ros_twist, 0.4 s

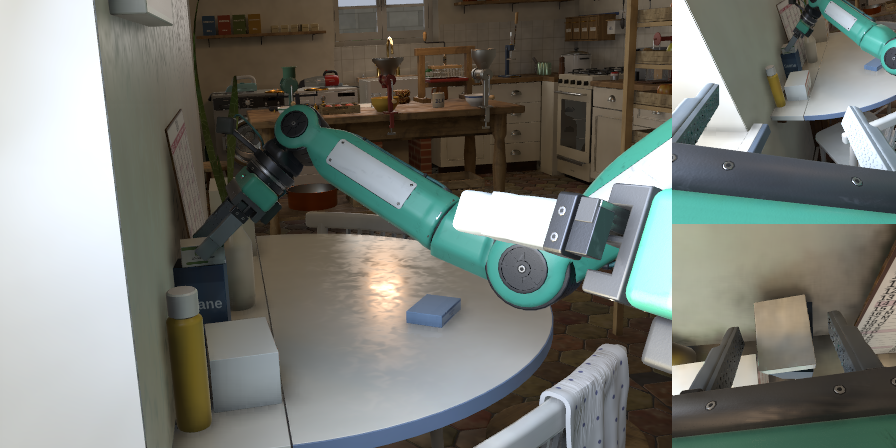R 725 -649 958, 73 5 -68, 7 -100 0, 75. L 505 30 1113, 31 -95 -7, -88 -25 -41, 110. Camera 676 389 1222, -13 -96 -23, -99 15 -5

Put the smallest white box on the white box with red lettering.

right_twist: {linear: {x: 0.009, y: 0.001, z: -0.010}, angular: {x: 0.00, y: 0.00, z: 0.00}}
right_gripper: {position: 0.075}
left_twist: {linear: {x: 0.000, y: 0.000, z: 0.000}, angular: {x: 0.00, y: 0.00, z: 0.00}}
left_gripper: {position: 0.110}
